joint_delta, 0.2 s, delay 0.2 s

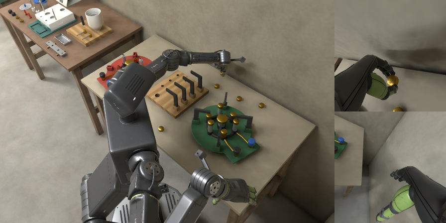R joints 63 107 -23 133 -76 82 -145, 298 -360 1154, 0 0 -100, 100 -1 0, 96, tips 15 -12 123, 21 106 124, 4 106 125, -13 107 122, -28 104 102. L joints 79 43 -88 49 50 -75 87, 618 505 876, 1 0 -100, -29 -96 0, 22, tips 15 -28 124, 24 -65 125, 6 -65 126, -10 -40 58, -21 -40 53. Torso joints 409. Base. Camera 44 -722 2082, 11 64 -76, 97 -24 -6

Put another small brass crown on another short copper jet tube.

R498498505498501503500500 L594524489543526420462485t502478493i499510497m500512496r500499499l500499499 T499 B500500500
